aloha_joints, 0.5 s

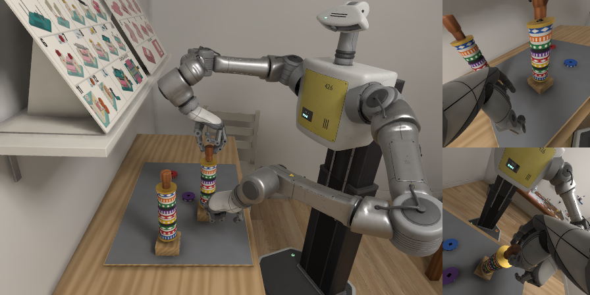R joints 89 34 -68 88 131 -93 -85, 550 2 1141, 0 0 -100, -93 36 0, 22, tips 15 31 134, 26 69 135, 7 70 136, -11 44 69. L joints 41 60 -56 122 64 -49 36, 549 141 964, -24 -25 -94, -79 61 4, 38, tips 13 -13 128, 16 -89 130, 7 -47 80, -11 -44 71. Torso joints 815. Base. Camera 882 816 1569, -38 -82 -44, -92 40 5
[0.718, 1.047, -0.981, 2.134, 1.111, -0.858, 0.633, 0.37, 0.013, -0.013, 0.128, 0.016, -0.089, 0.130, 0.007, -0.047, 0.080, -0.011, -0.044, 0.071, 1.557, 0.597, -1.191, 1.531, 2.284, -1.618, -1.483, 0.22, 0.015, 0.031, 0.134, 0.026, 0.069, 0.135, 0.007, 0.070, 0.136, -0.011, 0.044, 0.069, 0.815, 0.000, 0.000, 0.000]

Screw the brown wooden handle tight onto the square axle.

[0.717, 1.046, -0.982, 2.134, 1.108, -0.858, 0.634, 0.37, 0.013, -0.013, 0.129, 0.016, -0.089, 0.130, 0.007, -0.047, 0.080, -0.011, -0.044, 0.071, 1.544, 0.762, -1.242, 1.747, 2.214, -1.222, -1.010, 0.07, 0.016, 0.042, 0.131, 0.025, 0.065, 0.134, 0.006, 0.063, 0.133, -0.011, 0.045, 0.063, 0.816, 0.000, 0.000, 0.000]
